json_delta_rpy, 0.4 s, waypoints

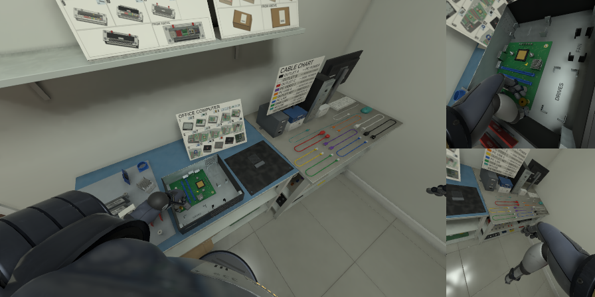R 410 -410 434, 0 0 -100, 100 0 0, 96, tips 15 -12 123, 21 106 124, 4 106 125, -13 107 122, -28 104 102. L 287 320 43, -20 -4 -98, -96 -21 21, 24, tips 15 -27 124, 24 -66 126, 6 -66 126, -10 -40 66, -21 -39 60. Base. Camera 122 28 788, 60 24 -76, 37 -93 0

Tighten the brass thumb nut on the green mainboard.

{"right": {"position": {"x": 0.0, "y": 0.8, "z": 0.0}}, "left": {"position": {"x": -0.5, "y": 0.1, "z": 0.0}, "grip": 0.15, "thumb": {"thumb_x": 0.0, "thumb_y": -4.0, "thumb_z": 0.0}, "index": {"index_x": -1.0, "index_y": 6.0, "index_z": 0.0}, "middle": {"middle_x": 0.0, "middle_y": 6.0, "middle_z": 0.0}, "little": {"little_x": 0.6, "little_y": -0.1, "little_z": -0.6}}, "base": {"forward": 0.0, "left": 0.1, "turn_left": 0.0}}
